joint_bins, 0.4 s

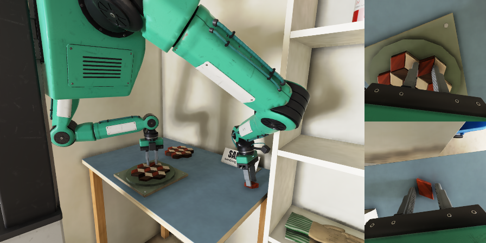R joints 55 22 -90 67 -128 75 -46, 616 -177 28, 5 -23 -97, -98 -18 -1, 41. L joints -11 16 -18 113 12 -97 90, 362 219 45, 1 0 -100, 92 -38 1, 29. Torso joints 898. Camera -94 -607 452, 60 77 -21, 79 -62 0

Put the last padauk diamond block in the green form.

128 128 128 129 128 129 128 0 128 128 128 129 128 128 128 97 128
